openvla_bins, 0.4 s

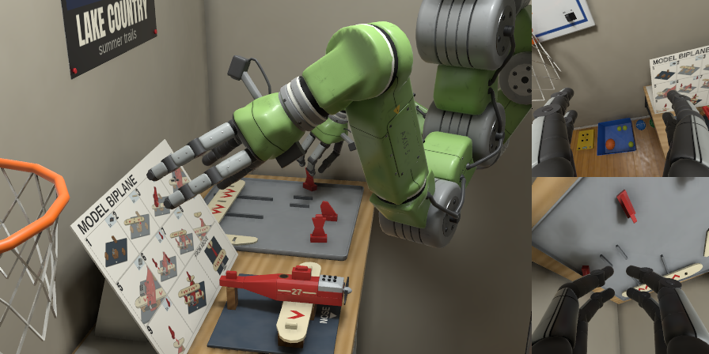R 115 -30 1655, -34 75 57, -69 21 -69, 17, tips 19 -16 147, 18 16 147, -18 17 147, -18 -17 147. L -87 0 821, -79 51 34, 32 -13 94, 126, tips 18 74 147, 18 -74 147, -18 -74 147, -18 74 147. Base. Camera 715, -2 -93 -37

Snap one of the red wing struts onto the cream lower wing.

128 105 205 114 158 111 34 128 128 128 128 128 128 128 128 128 128 128 128 128 128 128 128 128 128 255 128 128 128 128 128 128 128 128 128 128 128 128 128 128 128
